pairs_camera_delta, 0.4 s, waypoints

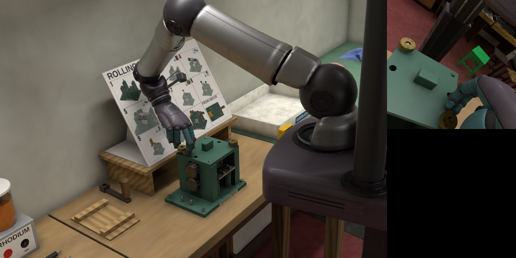R -34 52 1421, 7 90 42, 64 28 -71, 35, tips 15 22 124, 24 72 125, 7 72 126, -10 41 62, -21 40 57. Camera 798, -6 -91 -42

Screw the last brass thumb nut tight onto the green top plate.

position x=+0 y=+0 z=-1 rotation rx=-2.9 ry=-39.4 rz=-18.2 grip=-1 thumb thumb_x=+0 thumb_y=-1 thumb_z=+0 index index_x=+0 index_y=+0 index_z=+0 middle middle_x=+0 middle_y=-1 middle_z=+0 ring ring_x=+0 ring_y=+0 ring_z=+3 little little_x=+0 little_y=+0 little_z=+2
